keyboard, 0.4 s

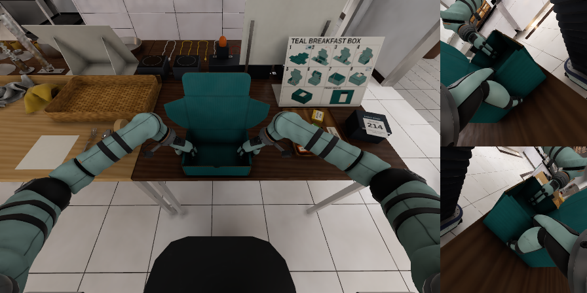R 111 547 328, 2 100 0, -100 2 0, 4, tips 13 38 102, 16 54 104, 4 56 103. L -127 550 328, 0 100 0, -100 0 0, 5, tips 13 -32 104, 17 -49 105, 3 -49 105. Base. Head 0 47. Camera 1350, 0 82 57, 100 0 0

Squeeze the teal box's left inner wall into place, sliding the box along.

R> a2 r2 w1 x4 thumb -3 -24 15 index 0 11 4 middle 0 2 1 L> d1 r1 s1 x5 thumb -1 11 4 index 0 -9 3 middle -1 -5 2
